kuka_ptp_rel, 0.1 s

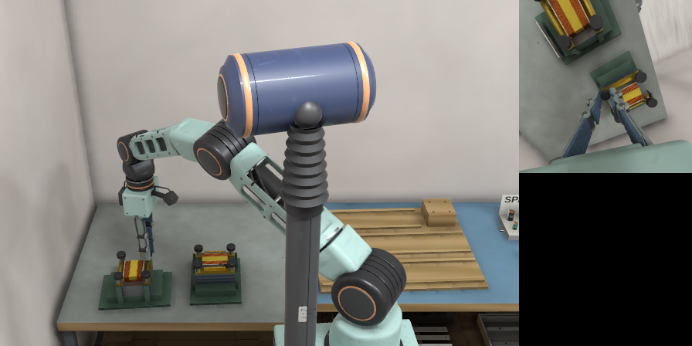R joints -56 53 -19 67 18 63 138, 465 447 99, -2 0 -100, -97 22 2, 21. Torso joints 347. Base. Camera -963 244 1170, 85 -4 -52, -6 -100 -1

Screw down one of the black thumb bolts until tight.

PTP_REL {A1 -1.54, A2 0.03, A3 -2.52, A4 0.66, A5 1.97, A6 -0.24, A7 10.46}
GRIP(11.8)
